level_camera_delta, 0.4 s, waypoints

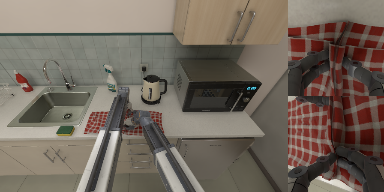R -128 737 560, -50 80 32, 86 50 9, 0, tips 0 -8 144, 12 8 145, -12 9 145. L -139 747 682, -3 100 9, 100 3 2, 17, tips 0 17 143, 12 -18 146, -12 -17 145. Camera 763, 0 63 77, 100 0 0

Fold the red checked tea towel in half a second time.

R500501501500500500500t500516492i500487494m500487495 L500503500500500499529t500517503i500490501m500484503
